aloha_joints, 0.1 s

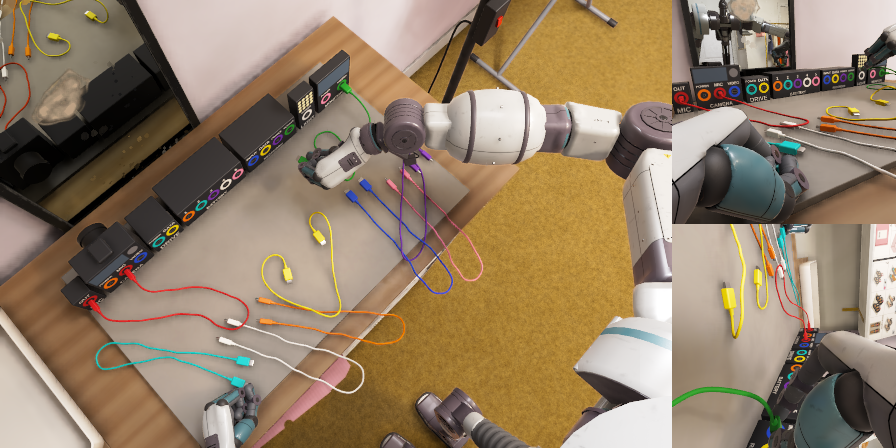R joints 72 60 -63 106 91 -28 -87, 753 -203 106, 75 13 -65, -14 99 3, 2, tips 21 42 153, 29 73 157, 9 56 78. L joints 2 14 19 125 65 -65 -14, 484 238 -6, 14 -57 -81, -94 18 -29, 0, tips 48 -79 126, 30 -53 80, 8 -50 80. Torso joints 482. Base. Camera 374 84 1095, 22 -22 -95, -70 -71 0
[0.031, 0.244, 0.327, 2.190, 1.134, -1.130, -0.248, 0.00, 0.048, -0.079, 0.126, 0.030, -0.053, 0.080, 0.008, -0.050, 0.080, 1.253, 1.055, -1.107, 1.852, 1.589, -0.488, -1.516, 0.01, 0.021, 0.042, 0.153, 0.029, 0.073, 0.157, 0.009, 0.056, 0.078, 0.482, 0.000, 0.000, 0.000]

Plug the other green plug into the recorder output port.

[0.034, 0.239, 0.326, 2.164, 1.154, -1.128, -0.256, 0.00, 0.047, -0.079, 0.126, 0.030, -0.053, 0.080, 0.008, -0.049, 0.082, 1.242, 1.054, -1.108, 1.800, 1.474, -0.438, -1.392, 0.00, 0.028, 0.065, 0.145, 0.029, 0.047, 0.146, 0.009, 0.056, 0.079, 0.482, 0.000, 0.000, 0.000]
